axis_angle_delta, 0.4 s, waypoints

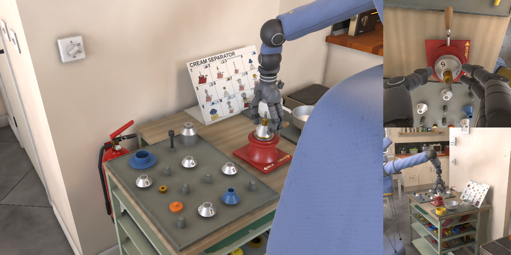R 707 -185 152, 0 0 -100, -98 -20 0, 63, tips 0 -43 177, 15 42 178, -15 42 178. Base. Camera -289 521 849, 80 -33 -51, -39 -92 -3

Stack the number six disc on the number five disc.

position: 0.3 3.2 5.0; rotation: 0.01 -0.06 1.00 0.3; gripper: 6.7; thumb: 0.0 -0.2 0.0; index: 0.0 0.2 0.0; middle: 0.0 0.2 0.0
base: 0.0 0.0 0.0
